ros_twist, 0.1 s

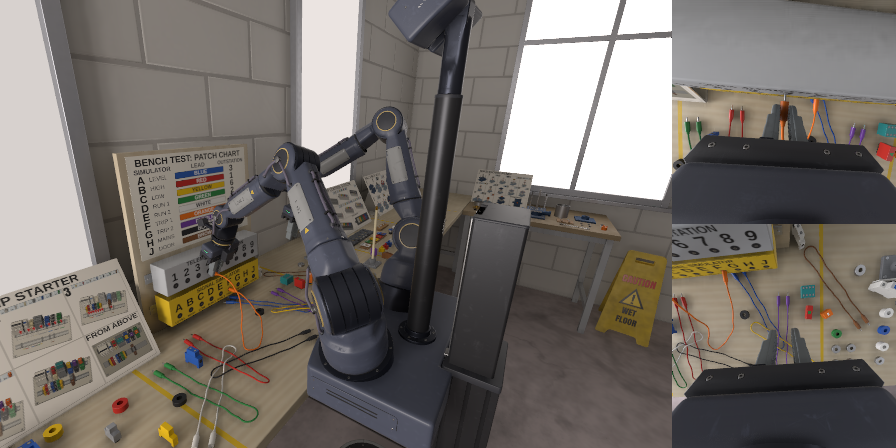R 504 -202 261, 26 0 -97, 0 -100 0, 20. L 633 38 178, 38 0 -92, 0 -100 0, 11. Base. Camera -181 680 679, 47 -82 -32, -86 -51 4

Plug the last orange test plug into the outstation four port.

right_twist: {linear: {x: 0.000, y: 0.000, z: 0.000}, angular: {x: 0.00, y: 0.00, z: 0.00}}
right_gripper: {position: 0.020}
left_twist: {linear: {x: 0.036, y: -0.003, z: 0.000}, angular: {x: 0.00, y: 0.00, z: 0.00}}
left_gripper: {position: 0.000}
cmd_vel: {linear: {x: 0.000, y: 0.000}, angular: {z: 0.00}}
